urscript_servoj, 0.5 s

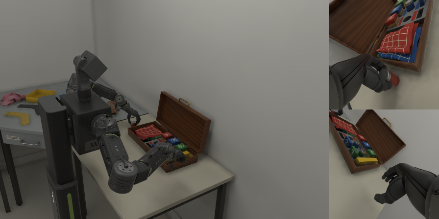R joints 103 110 -118 139 66 -35 12, 371 -315 147, 19 9 -98, 89 41 21, 43, tips 12 12 104, 18 67 105, 3 68 105, -11 68 102, -24 69 92. L joints 92 75 -119 101 101 -27 -24, 487 343 51, 0 0 -100, -79 62 0, 30, tips 12 -19 104, 18 -62 105, 3 -62 105, -10 -56 102, -23 -58 92. Torso joints 713. Base. Camera -394 -1358 1048, 50 75 -42, 84 -55 2
servoj([1.7893, 1.9161, -2.0514, 2.4309, 1.1565, -0.6026, 0.2034]) # right
rq_move(118) # right
set_thumb([0.012, 0.012, 0.104]) # right
set_index([0.018, 0.067, 0.105]) # right
set_middle([0.003, 0.068, 0.105]) # right
set_ring([-0.011, 0.068, 0.102]) # right
set_little([-0.024, 0.069, 0.092]) # right
servoj([1.5985, 1.3176, -2.0767, 1.7544, 1.7593, -0.4757, -0.4146]) # left
rq_move(161) # left
set_thumb([0.012, -0.019, 0.104]) # left
set_index([0.018, -0.062, 0.105]) # left
set_middle([0.003, -0.062, 0.105]) # left
set_ring([-0.010, -0.056, 0.102]) # left
set_little([-0.023, -0.058, 0.092]) # left
set_torso([0.713])
set_base([0.000, 0.000, 0.0000])

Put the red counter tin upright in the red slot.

rq_move(117) # right
set_index([0.017, 0.067, 0.105]) # right
set_ring([-0.011, 0.067, 0.102]) # right
servoj([1.6134, 1.3282, -2.0701, 1.7663, 1.7527, -0.4959, -0.4048]) # left
rq_move(208) # left
set_thumb([0.015, -0.034, 0.101]) # left
set_index([0.017, -0.051, 0.103]) # left
set_middle([0.003, -0.058, 0.104]) # left
set_little([-0.023, -0.057, 0.092]) # left
set_base([0.000, 0.000, -0.0002])
